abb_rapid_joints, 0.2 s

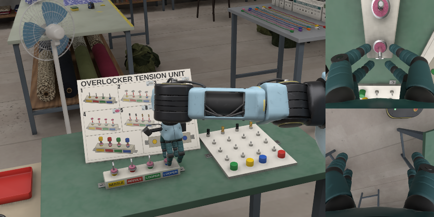R joints -2 119 18 122 -57 87 127, 361 -307 279, 0 0 -100, 0 100 0, 112, tips 19 -66 131, 19 66 131, -19 66 131, -19 -66 131. L joints 52 103 -73 104 -87 69 19, 335 528 58, 0 0 -100, 96 29 0, 32, tips 19 25 131, 19 -23 132, -19 -18 131, -19 19 131. Torso joints 720. Base. Camera -801 492 770, 90 5 -42, 3 -100 -5
T_ROB_R: MoveAbsJ [-1.6,119.2,18.5,122.3,-56.8,87.2,126.7], vmax, fine, tool0;
T_ROB_R: g_MoveTo 111.7;
T_ROB_R: Set_thumb [18.6,-65.9,131.2];
T_ROB_R: Set_index [18.6,65.7,131.2];
T_ROB_R: Set_middle [-18.6,65.7,131.2];
T_ROB_R: Set_ring [-18.6,-65.7,131.2];
T_ROB_L: MoveAbsJ [52.4,102.8,-72.8,104.2,-87.0,68.9,18.7], vmax, fine, tool0;
T_ROB_L: g_MoveTo 31.7;
T_ROB_L: Set_thumb [18.6,24.7,131.4];
T_ROB_L: Set_index [18.6,-23.3,131.6];
T_ROB_L: Set_middle [-18.6,-18.4,130.9];
T_ROB_L: Set_ring [-18.6,18.5,131.2];
Set_torso [720.4];
Set_base [0.0,0.0,0.0];

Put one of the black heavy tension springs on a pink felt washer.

T_ROB_L: MoveAbsJ [52.6,103.0,-72.3,104.4,-86.8,69.6,18.7], vmax, fine, tool0;
T_ROB_L: g_MoveTo 27.3;
T_ROB_L: Set_thumb [18.6,22.3,131.4];
T_ROB_L: Set_index [18.6,-21.4,131.6];
T_ROB_L: Set_middle [-18.6,-20.8,130.8];
T_ROB_L: Set_ring [-18.6,21.6,131.1];
Set_base [-0.1,0.1,0.0];
